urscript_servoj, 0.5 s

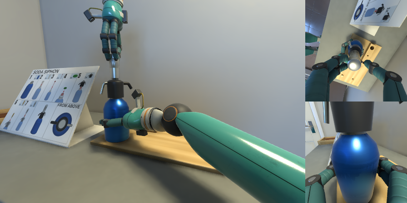R joints 67 0 -42 72 64 -27 57, 512 312 79, 26 95 -17, 96 -27 1, 69, tips 0 -44 145, 12 42 146, -12 43 146. L joints 131 79 -90 87 -67 100 60, 514 306 280, -1 1 -100, 91 41 0, 37, tips 0 28 145, 12 -27 146, -12 -27 146. Torso joints 425. Base. Head 23 8. Camera 187 36 198, 91 39 -15, 39 -92 0
servoj([1.1712, 0.0006, -0.7273, 1.2540, 1.1231, -0.4668, 0.9869]) # right
rq_move(115) # right
set_thumb([0.000, -0.044, 0.145]) # right
set_index([0.012, 0.042, 0.146]) # right
set_middle([-0.012, 0.043, 0.146]) # right
servoj([2.2937, 1.3743, -1.5741, 1.5178, -1.1704, 1.7515, 1.0529]) # left
rq_move(180) # left
set_thumb([0.000, 0.028, 0.145]) # left
set_index([0.012, -0.027, 0.146]) # left
set_middle([-0.012, -0.027, 0.146]) # left
set_torso([0.425])
set_base([0.000, 0.000, 0.0000])
set_head([0.4029, 0.1458])

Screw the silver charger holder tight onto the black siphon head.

servoj([1.1723, 0.0003, -0.7264, 1.2536, 1.1226, -0.4685, 0.9898]) # right
rq_move(145) # right
set_thumb([0.000, -0.013, 0.139]) # right
set_index([0.012, 0.017, 0.142]) # right
set_middle([-0.012, 0.017, 0.141]) # right
servoj([2.3648, 1.3838, -1.6777, 1.5292, -1.1357, 1.7160, 2.1692]) # left
set_index([0.012, -0.026, 0.146]) # left
set_middle([-0.012, -0.026, 0.146]) # left
set_head([0.4011, 0.1455])
